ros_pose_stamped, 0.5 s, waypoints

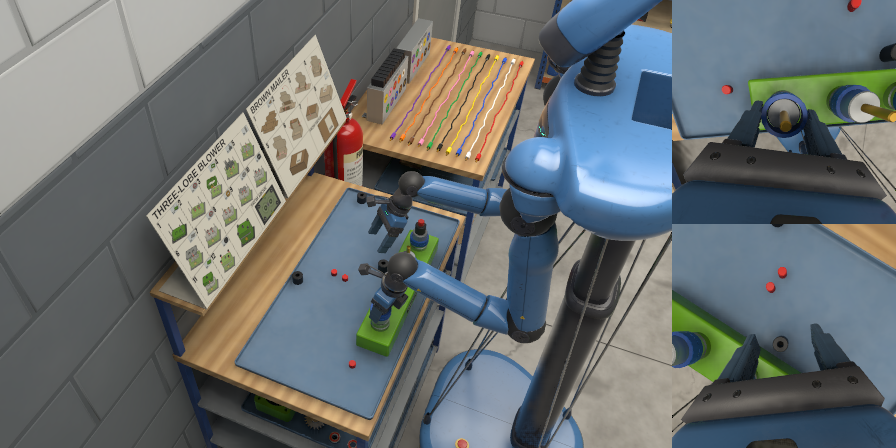R 493 -42 128, 32 28 -91, 67 -74 0, 72. L 383 206 138, 23 -6 -97, -25 -97 0, 58. Base. Camera 41 1214 1557, 30 -63 -71, -91 -41 -2
right_pose: {position: {x: 0.4925, y: -0.0424, z: 0.1282}, orientation: {x: -0.911, y: -0.349, z: -0.203, w: 0.076}}
right_gripper: {position: 0.0722}
left_pose: {position: {x: 0.3834, y: 0.2060, z: 0.1384}, orientation: {x: 0.985, y: -0.126, z: 0.120, w: 0.015}}
left_gripper: {position: 0.0582}
base: {forward: 0.0000, left: 0.0000, turn_left: 0.000}

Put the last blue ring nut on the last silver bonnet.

right_pose: {position: {x: 0.4929, y: -0.0423, z: 0.1286}, orientation: {x: -0.912, y: -0.348, z: -0.204, w: 0.080}}
left_pose: {position: {x: 0.3830, y: 0.2053, z: 0.1116}, orientation: {x: 0.985, y: -0.121, z: 0.119, w: 0.015}}
left_gripper: {position: 0.0513}
base: {forward: -0.0001, left: 0.0001, turn_left: 0.000}
